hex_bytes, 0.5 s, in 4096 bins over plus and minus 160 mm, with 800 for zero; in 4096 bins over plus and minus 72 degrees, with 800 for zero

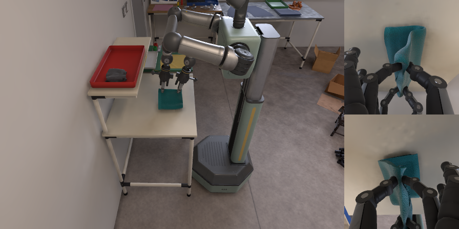R -85 909 1270, -16 99 -6, 8 7 99, 3, tips 0 -15 144, 23 78 145, 0 6 147, -23 78 145. L 24 911 1263, -31 95 1, -9 -2 -100, 2, tips 0 14 144, 23 -81 144, 0 -5 143, -23 -77 146. Base. Camera 1039, -2 67 74, 100 2 0

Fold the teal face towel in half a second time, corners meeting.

8914DF4307E77FE7EAFFF8008008008008008008008008008008008006CFAE042E80F80C7F0FFF8007BB7E380082F80D8008687BE800800800800800800
